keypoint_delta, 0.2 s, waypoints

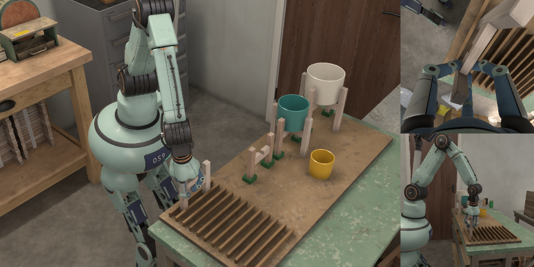R -45 1013 1039, 9 99 11, 74 0 -67, 19, tips 0 -20 147, 13 9 145, -13 9 145. Base. Camera 1118, 0 61 80, 100 1 0

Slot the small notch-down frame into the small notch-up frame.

R500499500514500487486500513t500520489i478486485m523485484 B500500500
